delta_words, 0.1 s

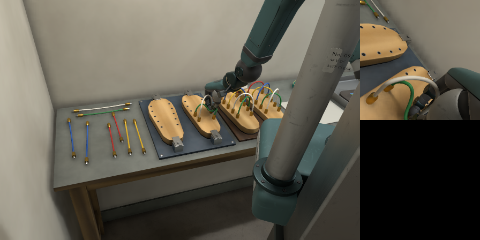R 149 558 798, 2 100 2, -55 -1 84, 0, tips 16 43 124, 22 55 124, 4 49 121. Base. Camera 612, 4 61 79, 100 -6 0

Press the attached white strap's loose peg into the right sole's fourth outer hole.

R right 2 down 10 near 3 tipaway 0 open 1t499492502i499498499m500501501 B500500500
